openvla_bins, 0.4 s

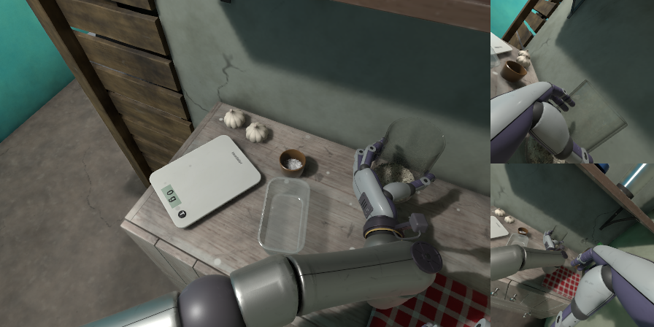R 131 193 260, 8 57 82, 65 -65 39, 106, tips 16 -12 136, 28 115 137, 6 116 138, -18 116 134. L 308 -5 660, 76 -49 44, 65 59 -47, 91, tips 17 6 137, 27 -101 138, 5 -101 138, -16 -102 134. Camera 646, -8 -57 -82

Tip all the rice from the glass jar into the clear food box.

128 128 128 128 128 128 255 128 128 128 128 128 128 128 128 128 128 128 128 112 111 95 128 124 130 183 128 128 128 128 128 128 128 128 128 128 129 128
